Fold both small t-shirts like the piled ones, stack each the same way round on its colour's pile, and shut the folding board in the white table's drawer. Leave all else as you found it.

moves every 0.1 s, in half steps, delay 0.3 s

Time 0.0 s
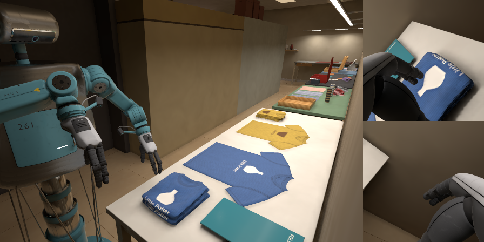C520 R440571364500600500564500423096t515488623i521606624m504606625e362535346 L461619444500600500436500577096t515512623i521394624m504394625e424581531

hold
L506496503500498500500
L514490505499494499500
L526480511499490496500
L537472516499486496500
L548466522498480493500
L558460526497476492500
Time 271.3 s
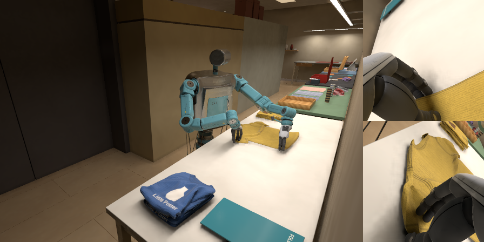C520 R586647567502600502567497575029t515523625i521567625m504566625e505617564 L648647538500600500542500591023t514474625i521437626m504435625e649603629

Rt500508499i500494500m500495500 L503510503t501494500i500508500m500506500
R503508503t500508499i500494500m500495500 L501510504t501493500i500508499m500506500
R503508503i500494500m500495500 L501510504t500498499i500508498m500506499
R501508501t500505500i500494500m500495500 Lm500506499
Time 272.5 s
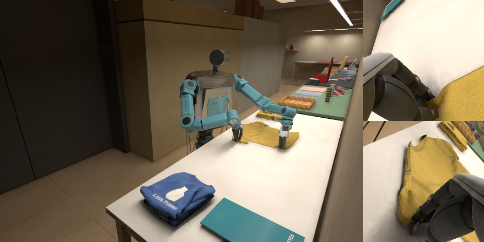C520 R588647569503600503566496575000t515537625i521552626m504549626e507617564 L648648540500600500542500591001t515468624i521453625m504450625e650604630

Rt504536482i497475488m502487493 Lt504467486
Lm500512494
hold
hold
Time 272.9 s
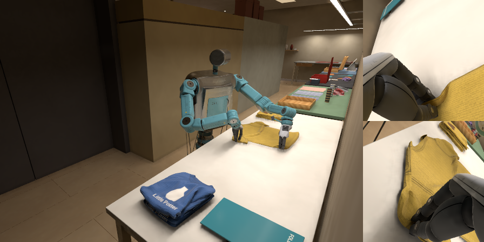C520 R587647569503600502566497575000t515538625i521550626m504547625e507617564 L648648540500600500542500591000t515467624i521453624m504450625e650604630

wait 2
R499500501 L501504501
R501492504499500501500 L503500503499502501500
R504480507 L504494504
R509468511499500501500 L506486506
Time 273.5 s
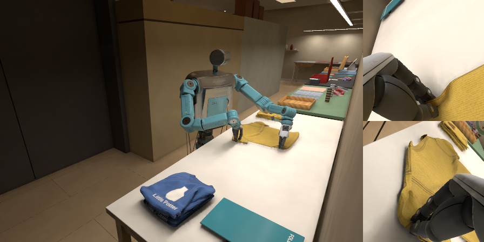C520 R587647569502600502567497575000t515539625i521550626m503545625e507617564 L649647540500600500542500591000t515467624i521453625m508451626e650604630

R513460515497500503500 L506480506496500501500t504467485
R516456518496500504500 L509478508494502503500
R519458524496500504500 L513480510494502503500
R520462525494500506500 L513480510494504503500
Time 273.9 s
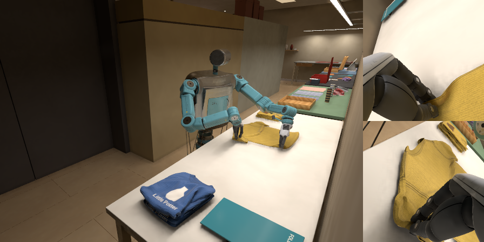C520 R589640572500600500567500575000t515539625i521550626m503545625e509615562 L650644541499600498543502590000t515467624i522453625m508451626e652605632

R523464528494500506500 L513482510493504504500
R525466532494500506500 L514484511493502504500
R526470536494500506500 L516486512493502504500
R528474535492500506500 L516486512492504503500
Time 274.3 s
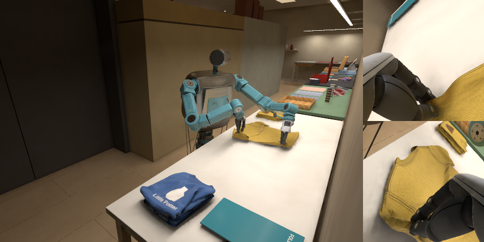C520 R593633576497600497566505575000t515539625i521550626m503545625e517612561 L652640542497600494544507589000t516467624i522453625m508451626e655605635

R530478538492500506500 L517488514490504504500
R532480539493500507500 L517490514492504506500
R532484539492500509500e551472502 L520492514492504506500
R530488540490500507500e547460498 L519494512490504504500
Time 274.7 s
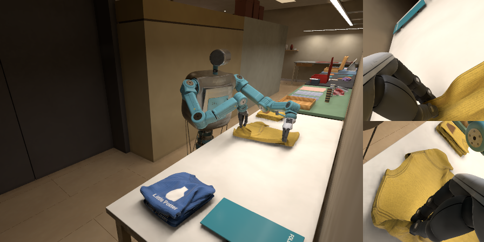C520 R599627584492599491566512574000t516539625i521550626m503545625e527608561 L655637545494599488546514588000t516467624i522453625m508451626e658607639

R532492542492500506500e544458498 L519496515490504504500
R533496543493500507500e547460503 L519498515490506504500
R533502540493500507500e550470512 L520502514492504506500
R533506540492500506500 L520504514492504506500
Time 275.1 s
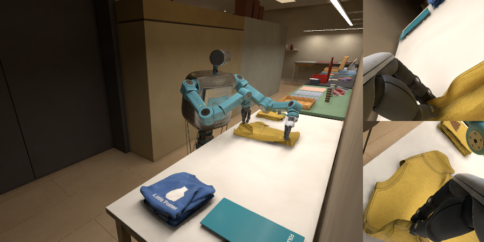C520 R607624593486598484565522573000t516539625i521550626m503545625e537600561 L660636548489597480549523584000t516467624i522453625m508451626e660609643

R532510542490500507500 L519504515492504506500
R530514540490500507500e546478525 L519506515492504506500
R530520540493500507500e541470520 L517510514492504506500
R529524536494500506500e539468521 L516512512490504504500
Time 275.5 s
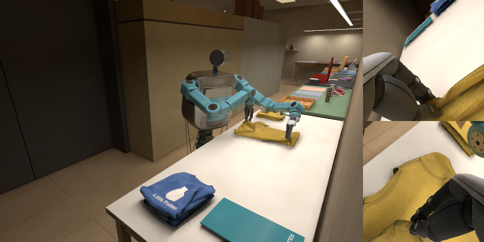C520 R613625601481596478564529571000t516539625i522550626m503545625e548595565 L663636551485596475550529582000t516467624i521453624m508451626e661610646

R528528535493500504500e537474522 L517514511492504506500
R525532532493500504500e533478523 L514516511493504504500
R523538528494500506500e530480523 L513520510494504503500
R519540524496500504500e526482522 L511520508494502503500
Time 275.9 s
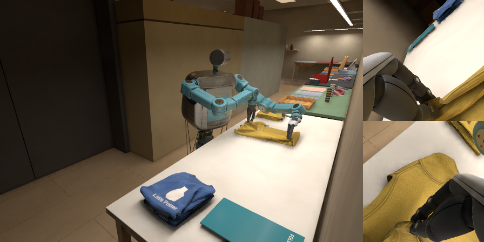C520 R619630609476593473562536570000t515539625i522551626m503545625e557589569 L667638553480593469551537578000t516467624i521453624m508451626e662612648

R514538520496500501500e520488517 L509518506
R512534514497500500500e514498514 L507516504497502503500
R507528510499500501500 L504512504
R504520507 L503508503
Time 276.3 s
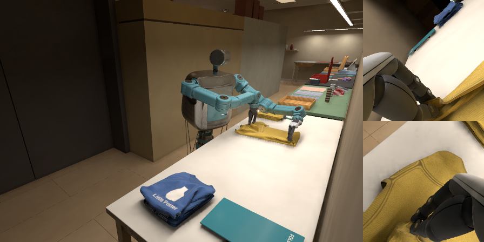C520 R623638614473591469561541568000t515539625i522551626m503545625e563585574 L669642555477591466551541576000t516467624i521453624m508451626e661613649

hold
R501502501
hold
L500502500
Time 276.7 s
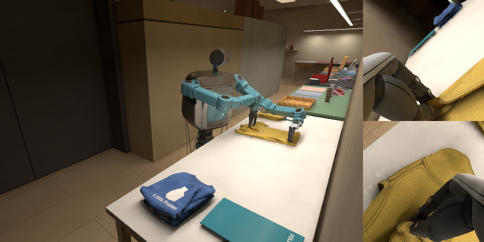C520 R624642615472591468560542568000t515539625i522551626m503545625e564587576 L670644556476591466552542575000t516467624i521453624m508451626e661613649

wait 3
Rt503528487i497482491m502495496 Lt503472489i497515492m497509494
Rt501508495i499499498m501509500 Lt501490496i499497499m496495498
Rt500488499i499515500m501522501 Lt500507500i500480502m496482500
Rt499482500i499518500m500523501 Lt500512501i500477502m497479501
Rt500479501i499520499m501518500 Lt500515501i499480500m498484500
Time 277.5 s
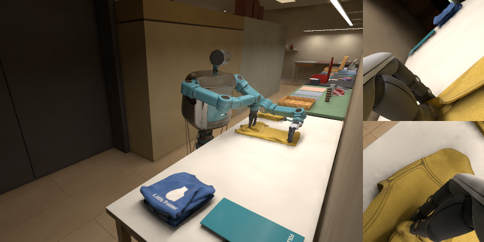C520 R624642616472591468560542568000t516540624i523552626m503547624e564587576 L670644555476591466552542575000t515466624i522452625m507449626e661613649

Rt500489501i500510500 Lt500508500i499491499m499493499
Rt500497500i500503500m500502500 Lt500502500
Rt500501500i500499500
Lm501500500
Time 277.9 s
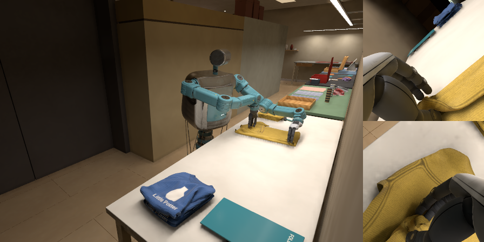C520 R624642615472591468560542568036t515521625i521572626m504571625e564587576 L670644555476591466552542575034t515478624i521429625m504429625e661613649

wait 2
R503500503 L503500503
R506500508 L507498507
R512498514501500499500 L513496515501500499500
R516496521503500497500 L517494522503500497500
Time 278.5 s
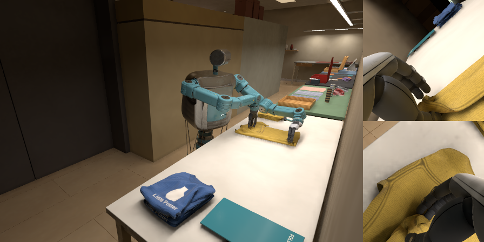C520 R625642616472591468560542568033t515522624i521571625m504571625e564587576 L670644556476591466552542575033t515477624i521429625m504429625e661613649

R520488525504500496500 L520490531506500497500
R520480525506500494500 L520480536507500496500
R512464514508502491500 L515462537514496491500
R500448500511504491500e487470473 L505448532520492488500
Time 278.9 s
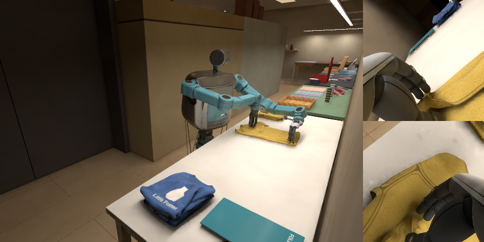C520 R628641620474592470561540568033t515522624i521571625m504571625e567587579 L673643560478592468552539576033t515477624i521429625m504429625e664613652

R490436487511506491500e478454459 L496436530521490487500
R486434480510508490500e471448455 L492432531520490488500
R477438466508510491500e461450448 L489436528520486491500
R467446454506514494500e452452446 L485442524518484493500
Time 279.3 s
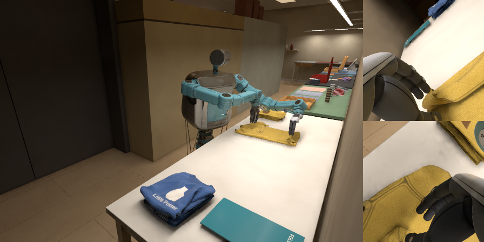C520 R629631621479595477565531569033t515523624i521571625m504571625e565581575 L675633568487597478551525582033t515477624i521429625m505429625e669610659

R459454444506516497500e445464447 L481448520517484494500
R458454440504516496500 L479452519514484494500
R456456439503516497500 L481452520513482496500
R455456437503516497500 L481454520514482497500
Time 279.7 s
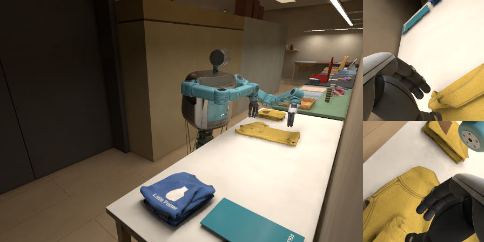C520 R622619612482597484573524564033t515523624i521571625m504571625e555571564 L673620574495599491543511590033t515477624i521429625m505429625e673606661

R458456437503516497500 L481454517514484497500
R456456439503516497500 L481454517513484496500e511468491
R461462446501514499500 L483458517511486497500
R468468455501512499500 L485466516511488497500
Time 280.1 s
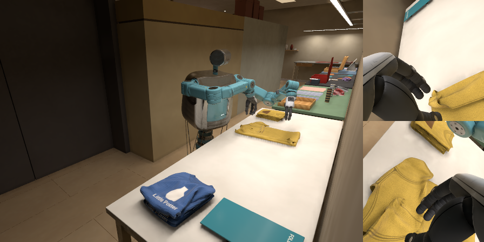C520 R613609599484598488581520555033t515523624i521571625m504571625e540568555 L669610579499600500531500595033t515477624i521429625m505429625e675601660

R477476466503508500500 L487476510508492497500
R483484475503506500500 L492482506504494499500
R493490487 L496490504503496500500
R499496496
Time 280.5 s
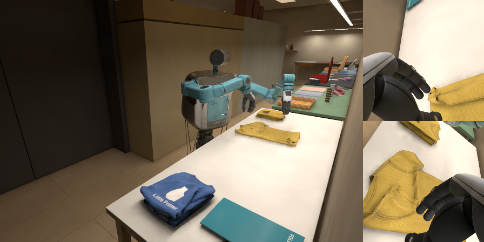C520 R605602589485598491586518548033t515523624i521571625m504571625e530565551 L665602582502600508522492597033t515477624i521429625m505429625e676595658

hold
hold
B500500503
B500500511
B500500523
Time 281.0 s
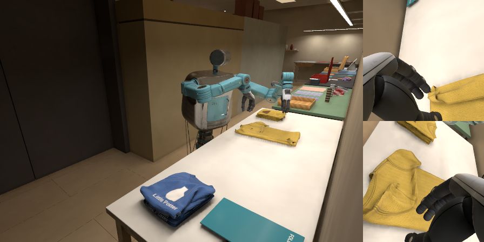C520 R604601587485598492587517547033t515523624i521571625m504571625e528565550 L665601583502600509520491598033t515477624i521429625m505429625e676595657

B500500536
B500500547
B500500556
B500500563
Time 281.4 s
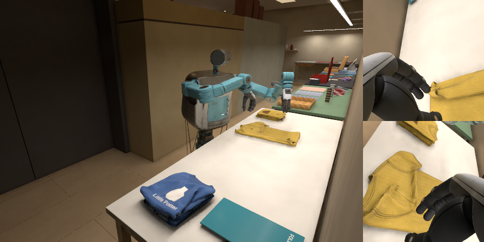C520 R610601591485598491583517553033t515523624i521571625m504571625e536565549 L671601591501600509513491599033t515477624i521429625m505429625e677595666

B500500569
B500500572
B500500574
B500500574
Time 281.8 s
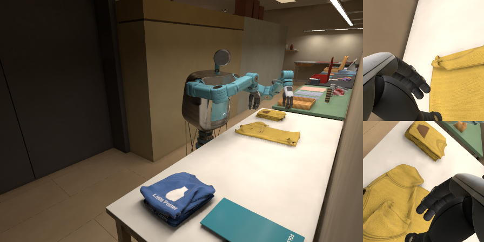C520 R622601603487598489573518566033t515523624i521571625m504571625e560565550 L683601612500600509497491600033t515477624i521429625m505429625e676595691

B500500572
B500500567
B500500561
B500500553
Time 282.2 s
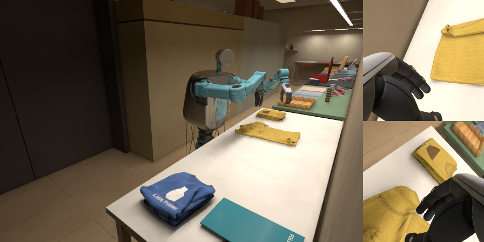C520 R637601622489598486556518581033t515523624i521571625m504571625e588565556 L693601645497600508474491596033t515477624i521429625m505429625e669595720

B500500543
B500500532
B500500521
B500500509
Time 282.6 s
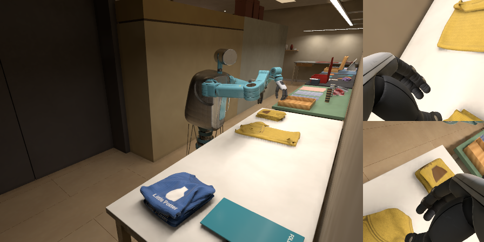C520 R644601639492598484541518590033t515523624i521571625m504571625e607565564 L696601672496600508457491590033t515477624i521429625m505429625e659595740

hold
hold
R508504491500504500500t500502500i500499500 L493504496500506500500t500502500i501498500m500498500 B500500501
R517510483501508499500t500506499i500497500m500498500 L486508492500512500500
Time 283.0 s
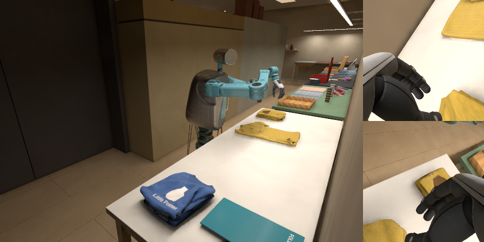C520 R646601644493598484536518592033t515523624i521571625m504571625e611565567 L695601680496600508453491588033t515477624i521429625m505429625e656595744

R526514473503512497500t500502500i500499500m500499500 L479514485497518500500
R533518463503516497500t500499500 L471518478497522500500
R543524453503520497500 L463522472497528500500
R550526448504522496500 L460524470497534500500
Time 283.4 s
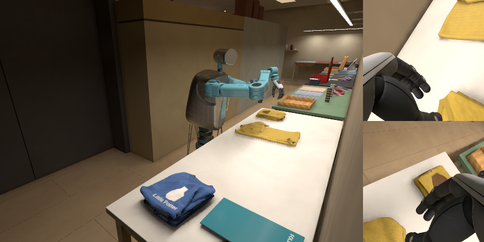C520 R649603641493599485541516590028t515526624i521569625m504569625e610567565 L693603678496600507460492591037t515479624i521427625m504427625e656596744

R553528445504524496500 L456526468497536500500
R553528442504524496500 L456528468497536500500
R553528442504524496500 L456528468497536500500
R553528442504524496500e487512485 L456526468496536501500
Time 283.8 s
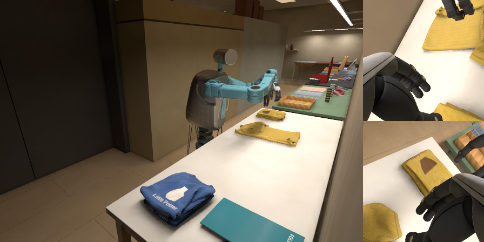C520 R658607632494599489553513584031t515524624i521570625m504569625e607571560 L686607672498600506479494597037t515479624i522427625m504427625e655600742

R551530444504526496500e487510488 L456526468496536501500
R553528445503526494500 L456528468499536501500
R553528445503524494500 L456526468497536500500
R551530444504524496500 L456526468497536500500
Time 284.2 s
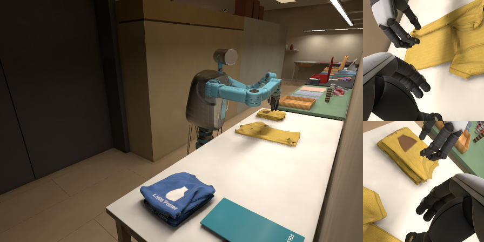C520 R669614620494600493568509573031t515524624i521570625m504569625e604574557 L676613666499600504506496600037t515479624i522427625m504427625e653605738

R551528444506524494500 L457528467497536500500
R551526444504524493500 L458526468497534500500
R546524452503522494500 L463522472497530500500
R539520460503518497500 L468520478499526501500
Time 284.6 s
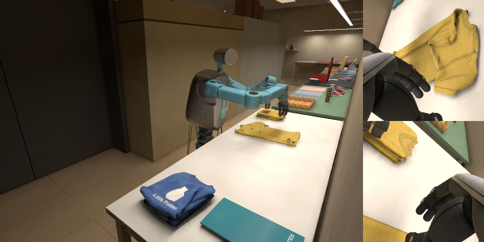C520 R682621606497600497582504557031t515524624i521570625m504569625e603578557 L665620658500600502535498593037t515479624i522427625m504427625e652608733

R529516470501514499500 L474516483499520501500
R521512478500510497500 L481510488497514500500
R510506490 L491504494499508499500
hold
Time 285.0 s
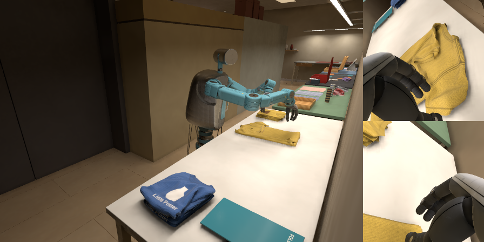C520 R690625598499600500589501547031t515524624i521570625m504569625e604581558 L659624653500600501552499586037t515479624i522427625m504427625e652610728

R500500500500500500500 L500500500
hold
R500500500
hold
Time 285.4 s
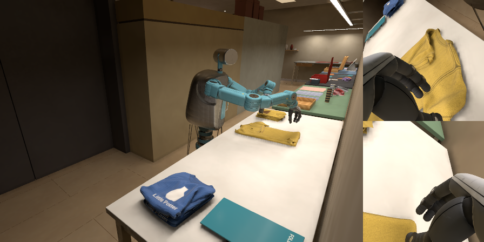C520 R692626596500600500590500544031t515524624i521570625m504569625e604581558 L657624652501600500556500583037t515479624i522427625m504427625e651611728

R501504501500498500500 L500504500
R506510503500494500500 L500512497499502501500
R511518505500490500500 L499520496
R516526507500484500500 L499528496499504501500
R519534510500480500500 L497536494499504501500
R521538510500476500500 L497544492497504503500
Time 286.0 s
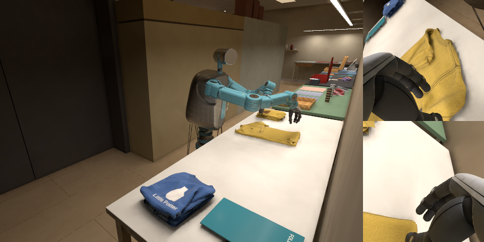C520 R693628596500600500588500547031t515524624i521570625m504569625e605582560 L657627651500600499557500582037t515479624i522427625m504427625e651612728

R521542510500476500500 L498548493497504503500
R517544508500480500500 L499548496499504501500
R511546508500488500500 L499546499
R507542504 L499542499
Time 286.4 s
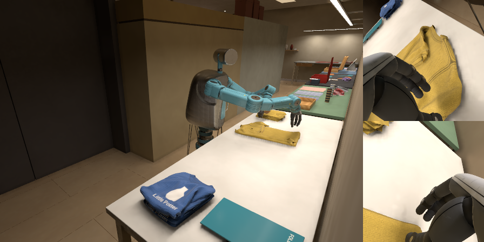C520 R697636598500600500579500561031t515524624i521570625m504569625e610586568 L656636650498600498559503581037t515479624i522427625m504427625e648615728

R504536501 L501536499
R501528501 L500528500
R501520501 L500520500
R500512500 L500512500
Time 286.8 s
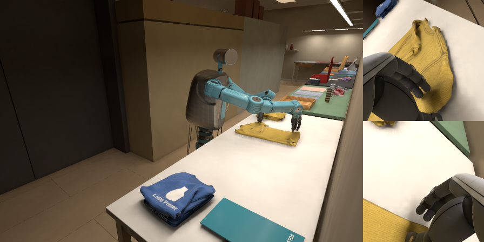C520 R699645599499600500576500565031t515524624i521570625m504569625e613590574 L656645649498600498560503580037t515479624i522427625m504427625e645619728

R500508500 L500508500
hold
L500504500500500500500m499500501
Li499500501
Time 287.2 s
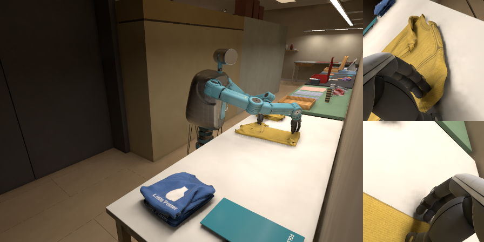C520 R699647600500600500576500565031t515524624i521570625m504569625e613591575 L656648649498600497560503580037t515479624i522427625m505427625e645619729

Rt500501500
hold
Lm500499501
Rt500505500i500496500m500495500 Lt500495500i500506500m500505500
R499506499 L500506500
R497506497i500496500m500495500 L500506497t500495500i500507500m500505500
R497506497t500505500i500495500m500495500 L499506499t500496500i500507499m500505500
Rm500495500e496498490 L499506499t500496500i500507499m500505500
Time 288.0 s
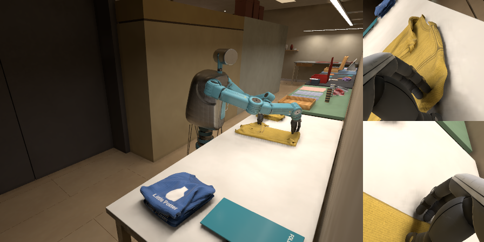C520 R699647600500600500576500565028t515525624i521568625m504567625e613591575 L656647649498600497560504580032t515477624i521430626m504430625e644620729

R497506497t500505500i500495500m500495500 L499506499t500496500i500507500m500505500
Rt500505500i500495500m500495500 Lt500496500m500505500
R499506499t500505500i500495500m500495500 L500506500t499496500i500505500m500505500
R499506499t500505500i500495500m500495500 L499506499t499496500i500507499m500505500
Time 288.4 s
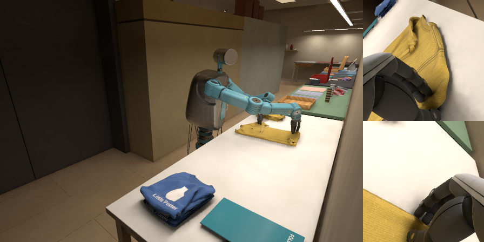C520 R699647599500600500576500565018t515528624i521563625m504561625e612591573 L655647648498600497560504580020t516472624i521437625m504436625e645620728

R499506496t500506500i500495500m500494500 Lt500496500i500507499m500505500
R499506496t500506500i500495500m500494500 L500506497t500495500i500506500m500505500
R497506497t500506500i500494500m500494500 L500506497t500495500i500505500m500505500
Rt500507499i500494499m500494499 L499506499t500495500i500505500m500505500
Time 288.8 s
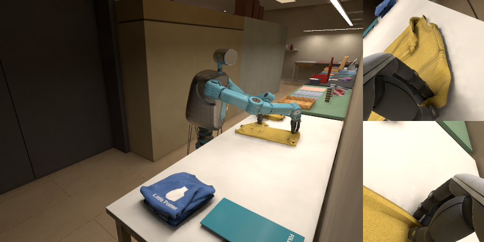C520 R698647599500600500576500565009t515533625i521557626m504555626e612591573 L654647648498600497560504580010t515467624i521443625m504442625e644620728

Rt500508499i500494498 Lt500494500i500506499m500505500
Rt501508498 Lt500493499m500505500
Rt502519493i499488496m501494497 Lt500497499m500506500
Rt504531486i497481491m502490494 Lt501484495i499509496m501504498
